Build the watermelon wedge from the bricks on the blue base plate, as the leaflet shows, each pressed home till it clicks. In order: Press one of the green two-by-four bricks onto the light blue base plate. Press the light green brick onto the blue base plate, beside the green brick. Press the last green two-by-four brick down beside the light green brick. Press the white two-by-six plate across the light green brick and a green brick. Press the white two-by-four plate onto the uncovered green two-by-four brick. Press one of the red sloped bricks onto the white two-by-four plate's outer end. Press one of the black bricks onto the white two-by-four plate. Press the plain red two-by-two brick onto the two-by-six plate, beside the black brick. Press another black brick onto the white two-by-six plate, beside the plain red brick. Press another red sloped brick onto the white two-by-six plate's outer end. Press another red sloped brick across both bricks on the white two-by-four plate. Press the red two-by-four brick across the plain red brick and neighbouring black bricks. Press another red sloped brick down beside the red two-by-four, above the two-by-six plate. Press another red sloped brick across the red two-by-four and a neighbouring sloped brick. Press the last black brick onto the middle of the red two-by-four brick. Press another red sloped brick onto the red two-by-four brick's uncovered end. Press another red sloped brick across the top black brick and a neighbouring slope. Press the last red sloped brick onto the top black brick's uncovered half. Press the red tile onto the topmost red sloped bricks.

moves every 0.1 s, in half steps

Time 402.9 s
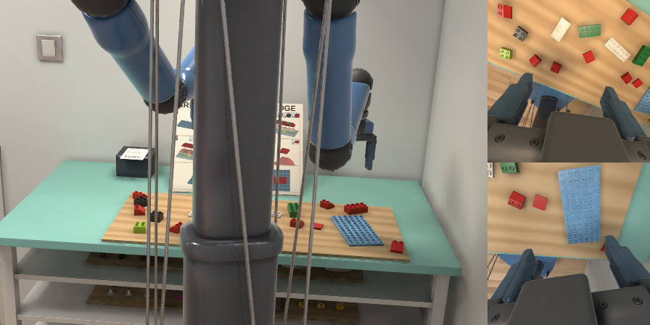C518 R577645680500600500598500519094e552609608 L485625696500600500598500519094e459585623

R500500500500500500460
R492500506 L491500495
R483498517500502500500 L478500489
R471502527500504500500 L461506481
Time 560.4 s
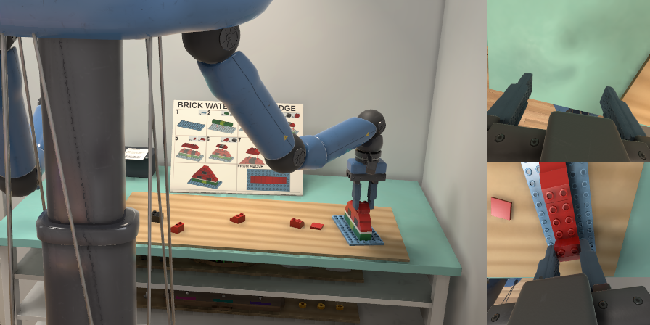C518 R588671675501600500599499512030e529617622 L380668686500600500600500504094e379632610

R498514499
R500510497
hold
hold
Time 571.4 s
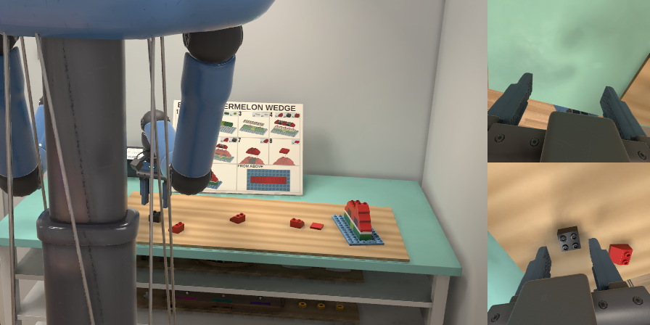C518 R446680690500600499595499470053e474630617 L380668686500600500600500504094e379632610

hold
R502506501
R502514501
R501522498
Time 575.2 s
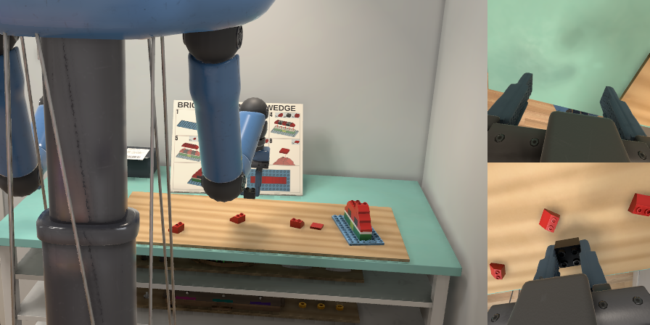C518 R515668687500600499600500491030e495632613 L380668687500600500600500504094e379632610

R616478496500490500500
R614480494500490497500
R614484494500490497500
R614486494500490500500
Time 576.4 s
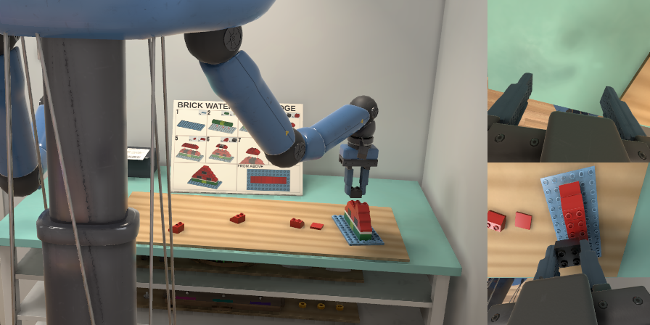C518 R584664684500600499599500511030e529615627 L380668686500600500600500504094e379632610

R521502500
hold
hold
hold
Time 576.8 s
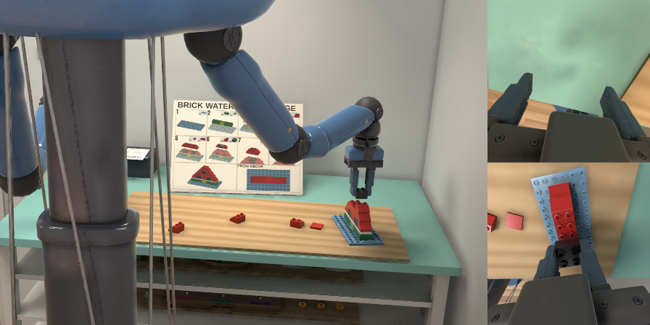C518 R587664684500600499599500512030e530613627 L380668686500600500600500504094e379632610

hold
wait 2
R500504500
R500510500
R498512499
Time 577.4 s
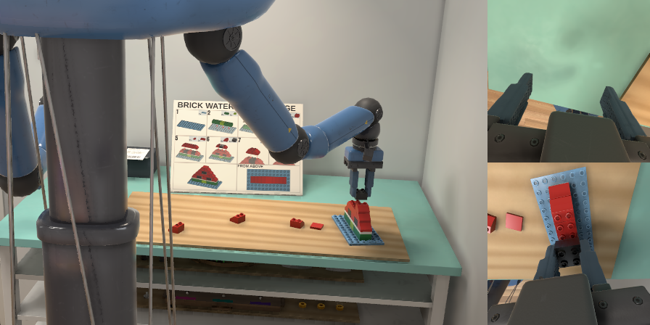C518 R587665684500600499599500512030e530613628 L380668686500600500600500504094e379632610

R498514499
R498516499
R498516499
R501512498
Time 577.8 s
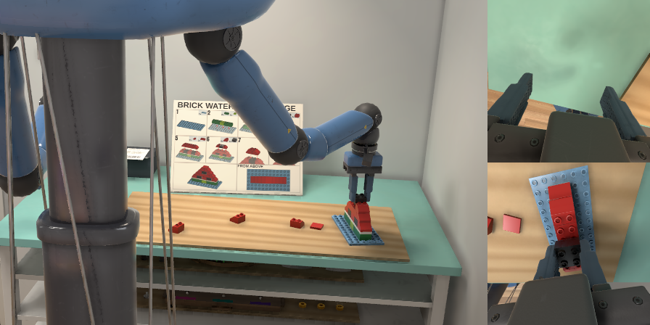C518 R586669684500600499599500512030e530614627 L380668686500600500600500504094e379632610

R501510498
R500510500
R498512499
R500512500
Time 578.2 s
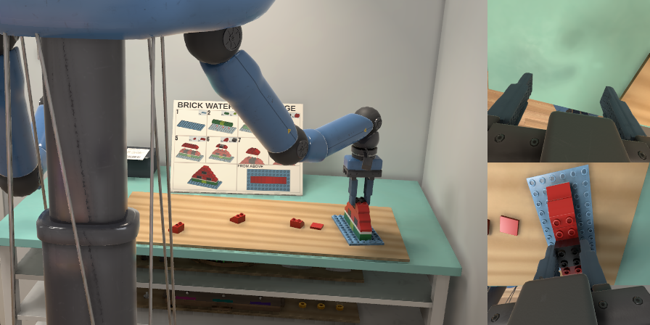C518 R587671683501600499599500512030e530614627 L380668686500600500600500504094e379632610

R500516500
R500520500
R500522500
R498520499
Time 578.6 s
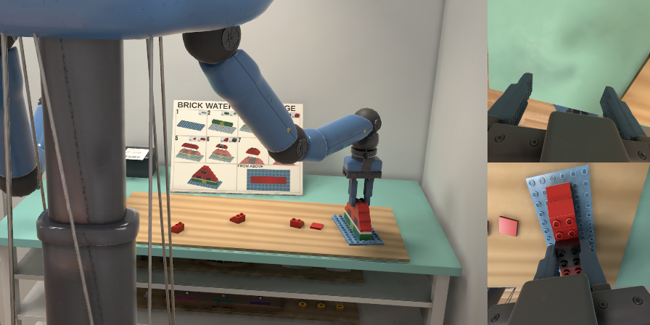C518 R587672683501600499599499512030e530613627 L380668686500600500600500504094e379632610

hold
R500516500
R500510500
R498506499
R498502499
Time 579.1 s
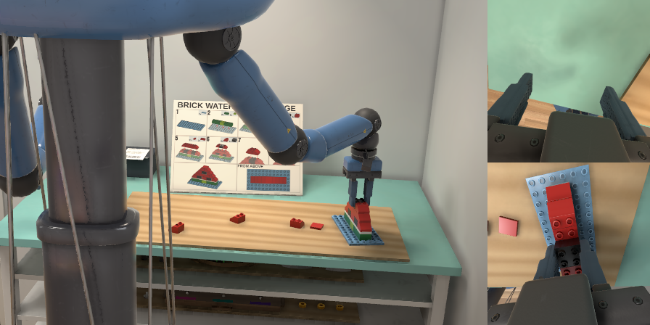C518 R587672683501600499599499512030e530614627 L380668686500600500600500504094e379632610

hold
hold
R500502500502500501523
hold
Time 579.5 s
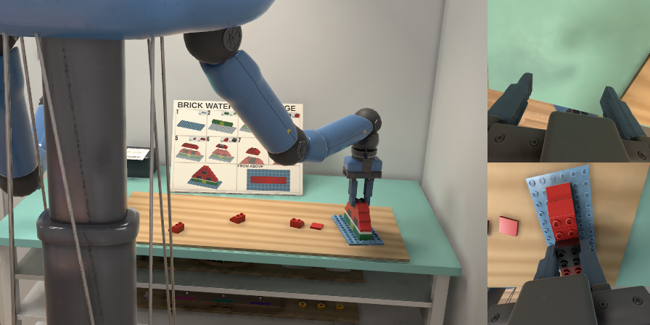C518 R587672683501600500599499512030e530614627 L380668686500600500600500504094e379632610

hold
hold
hold
hold
hold
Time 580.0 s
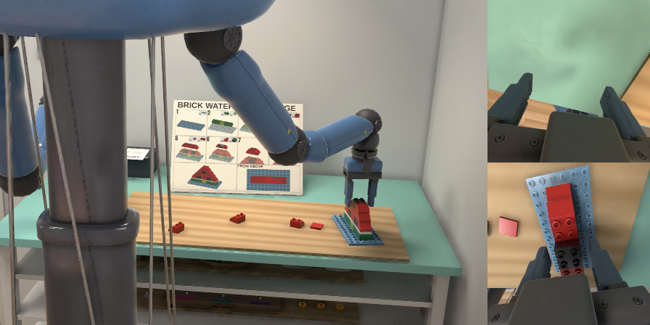C518 R587672683500600500599500512053e530614627 L380668687500600500600500504094e379632610

hold
R500486500
R500474500
R500468500
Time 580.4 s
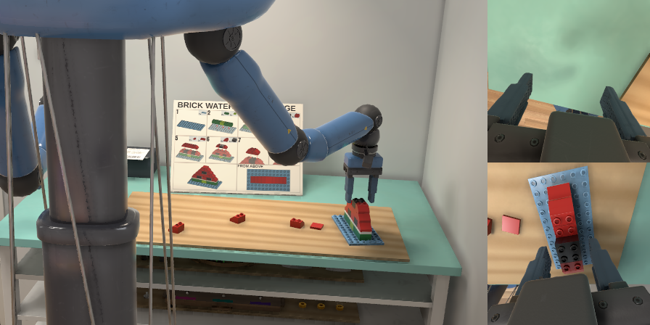C518 R587669683500600500599500512053e530614627 L380668687500600500600500504094e379632610

R498468499
R490466499499504502500
R479468503499508502500
R463480505500514500500
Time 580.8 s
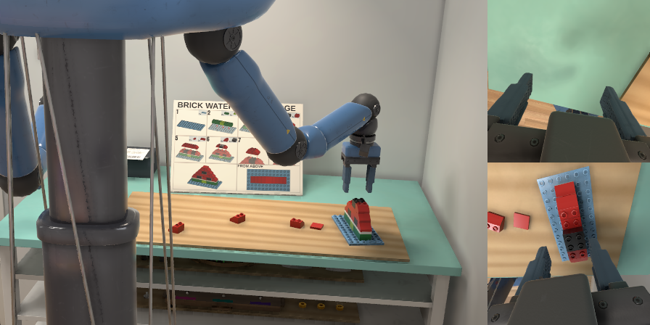C518 R583662684500600500600500507053e529614627 L380668686500600500600500504094e379632610

R449494506500520500500
R431510509500528500500
R416524511500536500500
R407540512499540502500
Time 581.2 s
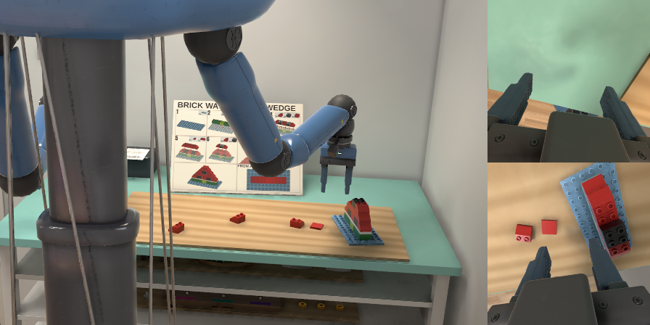C518 R567665686500600500599500483053e520621625 L380668686500600500600500504094e379632610

R404550512499540502500
R413554511500536500500
R430554510500530500500
R447544506502522501500
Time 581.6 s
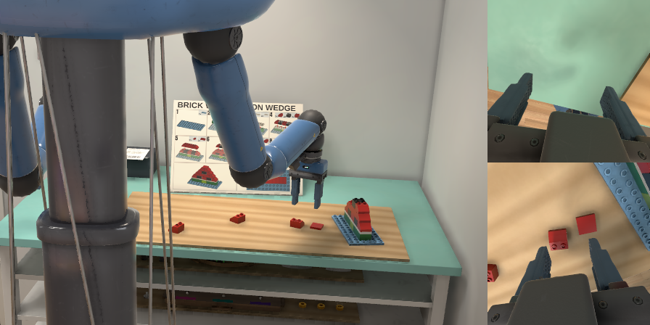C518 R549677688500600499591499459053e509626621 L380668687500600500600500504094e379632610

R462532504502516501500
R482516503
hold
R500500500
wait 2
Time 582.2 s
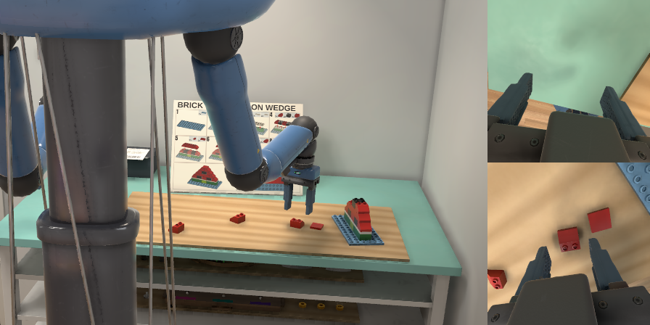C518 R546680689500600500589500454053e507628619 L380668686500600500600500504094e379632610

R500500500500500500493
R500502500
R500508500
R498514499
R500520497
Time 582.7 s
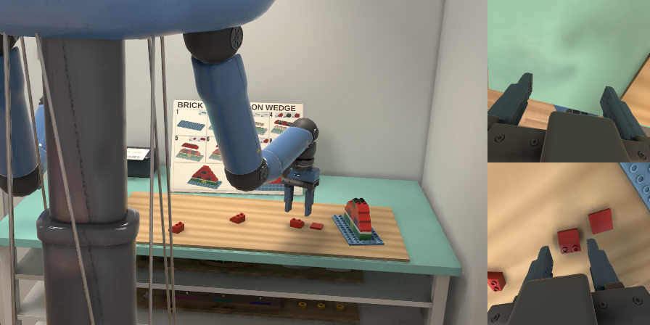C518 R545682689500600500589500454046e507628619 L380668686500600500600500504094e379632610

R501526498
R500526500
R500524500
R500518500
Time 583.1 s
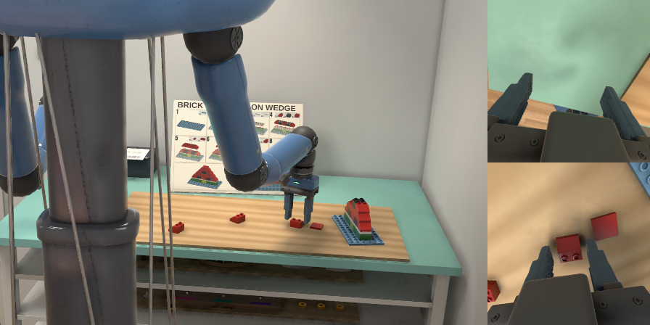C518 R546688689500600500589500454046e507628619 L380668686500600500600500504094e379632610

R500512500
hold
hold
R500498500500498500460
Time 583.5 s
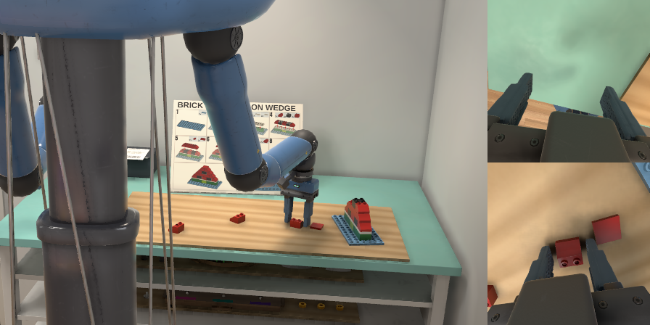C518 R546689689500600500589500454046e507628619 L380668686500600500600500504094e379632610

R500500500500498500460
R500500500500500500460
hold
hold
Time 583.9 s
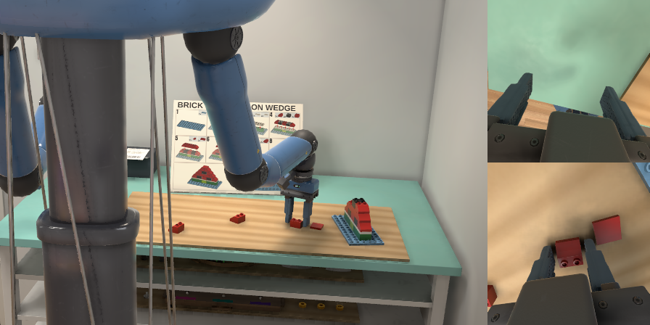C518 R546690689500600500589500455035e507628619 L380668686500600500600500504094e379632610

R500498500500500500465
hold
hold
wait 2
R501488498
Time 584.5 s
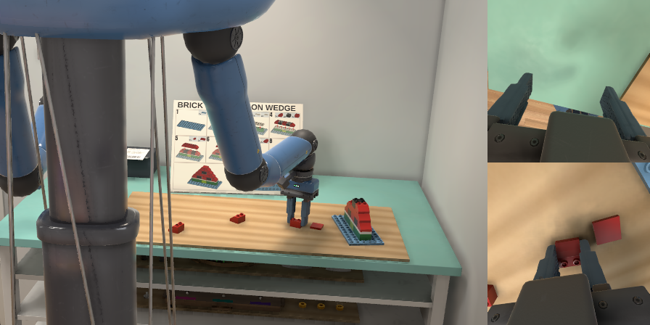C518 R546689689500600500589500455030e507628619 L380668686500600500600500504094e379632610

R504474498
R516458500500494500500
R530444502500486500500
R548432503500478500500
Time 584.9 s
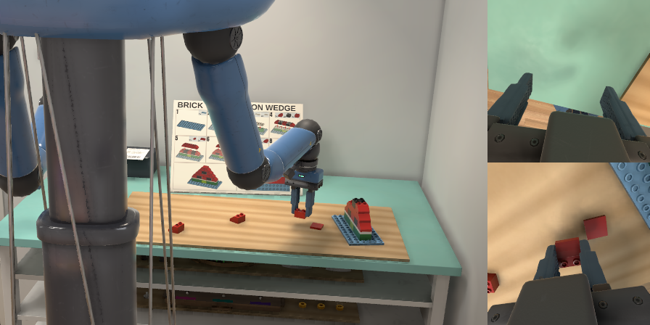C518 R549680689500600500591500460030e509627620 L380668686500600500600500504094e379632610

R565426504500472500500
R583430506500466500500
R594444505500462500500
R594462505498462499500
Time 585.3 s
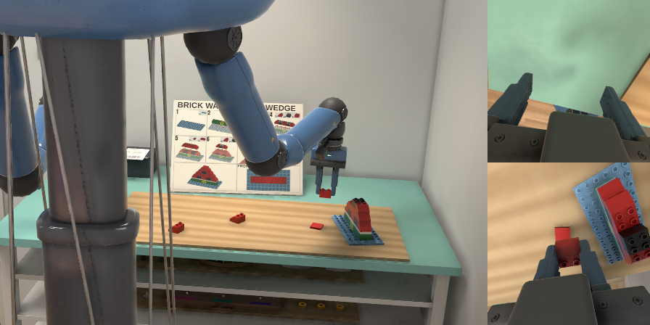C518 R567666690499600500599501484030e520620627 L380668686500600500600500504094e379632610

R585476506498464499500
R570492506501470498500
R555502504501476498500
R536506502501484498500
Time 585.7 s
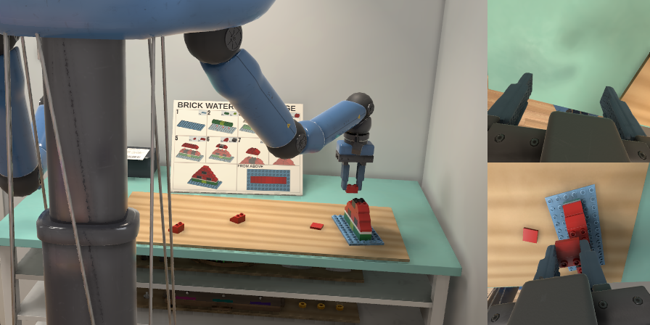C518 R583664691500600500600501508030e530610632 L380668687500600500600500504094e379632610

R520504502501492498500
R508504499
R503500500
R500500500500500500500
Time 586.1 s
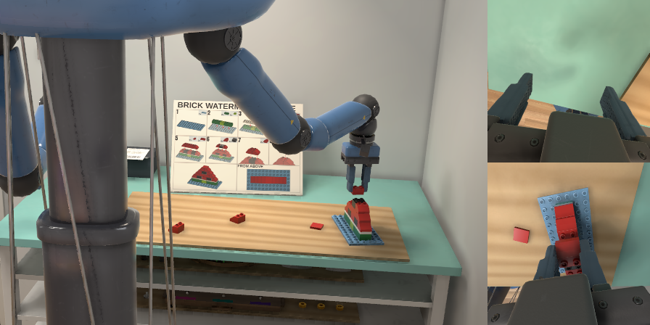C518 R586664692500600500599500512030e532609632 L380668686500600500600500504094e379632610

hold
hold
R500498500
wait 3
R500504500
R498510499
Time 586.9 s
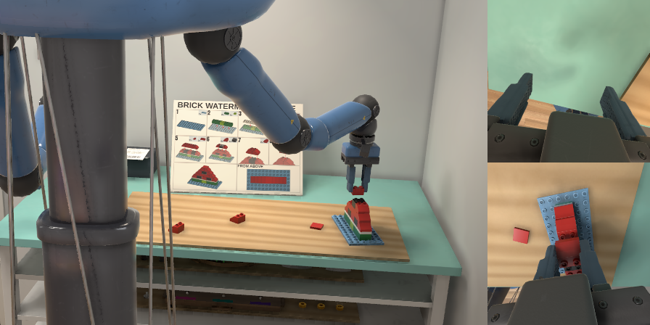C518 R586665692500600500599500512030e532609633 L380668686500600500600500504094e379632610

R498512499
R498514499
R500516500
R500516497
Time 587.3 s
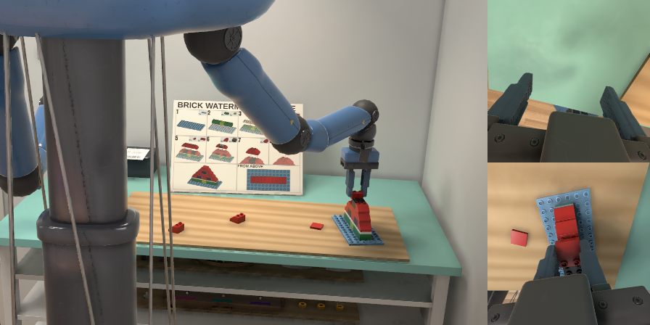C518 R586668691500600500599500512030e532609632 L380668686500600500600500504094e379632610

R500512497
R501512498
R500510500
R500510500
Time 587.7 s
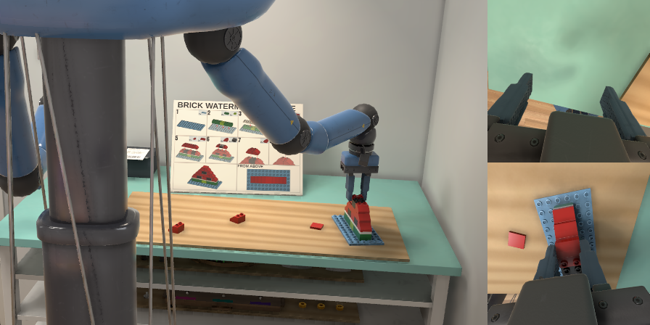C518 R586671691500600500599500512030e532609632 L380668686500600500600500504094e379632610

R500512500
R500514500
R500520500
R500524500
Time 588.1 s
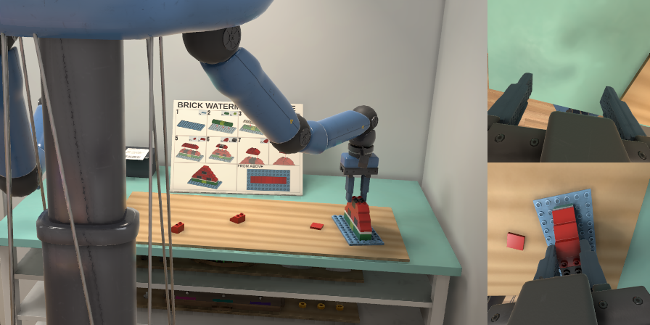C518 R586672691500600500599500512030e532609633 L380668686500600500600500504094e379632610

hold
hold
R498514499
R498510499
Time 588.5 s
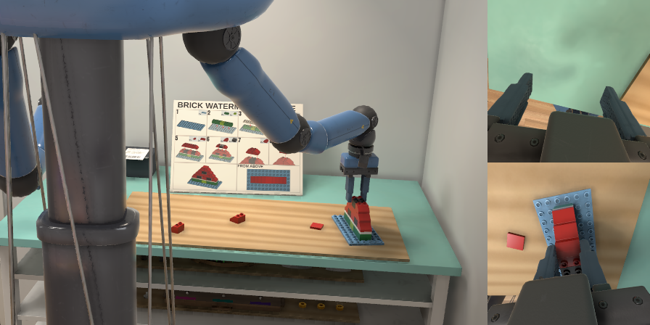C518 R586672691500600500599500512030e532608633 L380668686500600500600500504094e379632610

R498506499
R500502500
R500500500
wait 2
R500500500500500500523
hold
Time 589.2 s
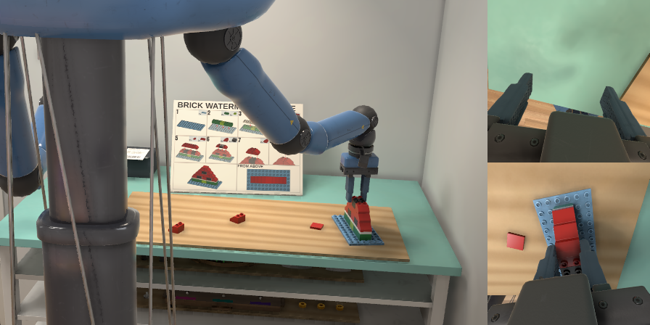C518 R586672691500600500599500512030e532609632 L380668686500600500600500504094e379632610

hold
hold
hold
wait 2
R498500499
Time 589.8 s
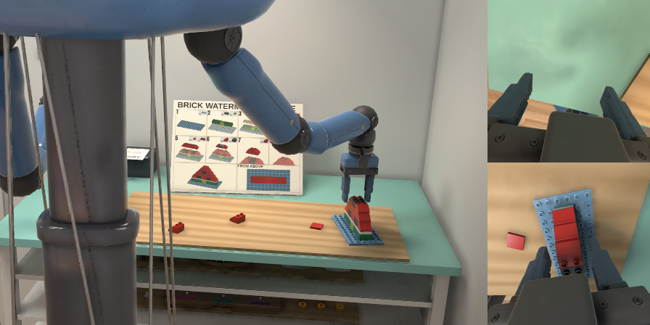C518 R586672691500600500599500512053e532609632 L380668686500600500600500504094e379632610

hold
hold
hold
R500486500
R500472500
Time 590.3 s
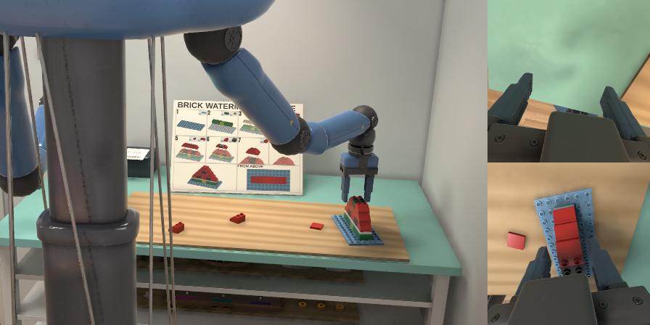C518 R585671691500600500599500512053e531609632 L380668687500600500600500504094e379632610

R500466500
R498468499
R487468499500496500500
R473470500500492500500
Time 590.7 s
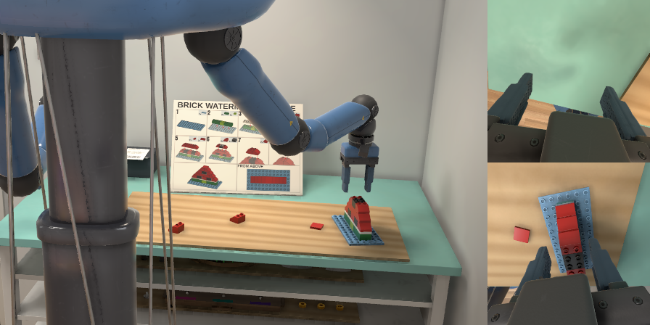C518 R584664691500600500599500513053e531610632 L380668686500600500600500504094e379632610

R456480501499488502500
R441492501499484502500
R421498502500480500500
R407500503500476500500
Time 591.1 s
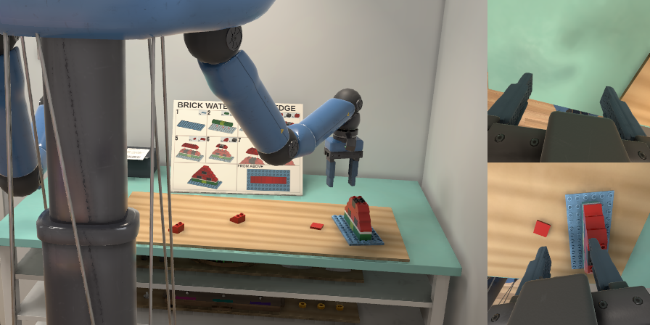C518 R571661692500600500597500525053e523616629 L380668687500600500600500504094e379632610

R398500504500472500500
R393500504499472502500
R391504503499472502500
R391506503500472500500
